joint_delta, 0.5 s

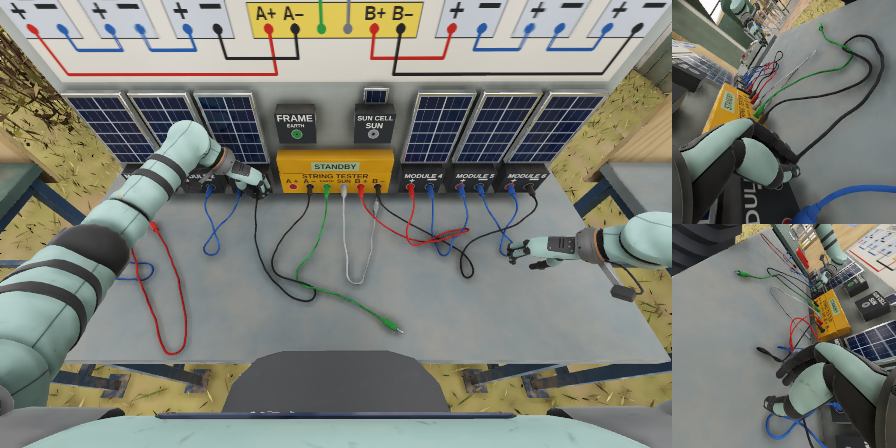R joints 26 95 -62 104 143 -32 -80, 346 -412 90, 13 -6 -99, 42 91 0, 26, tips 12 20 104, 18 58 105, 3 58 105. L joints 48 32 -30 54 110 -90 -57, 550 205 80, 12 0 -99, 0 100 0, 6, tips 13 -30 104, 18 -47 105, 6 -50 106. Torso joints 390. Base. Head 0 54. Camera 68 -2 631, 58 0 -82, 0 -100 0

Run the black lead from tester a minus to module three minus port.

R509495495497489498514499t500500500 L547472509386505493440494t505463477i498526485m498518491 B500500500
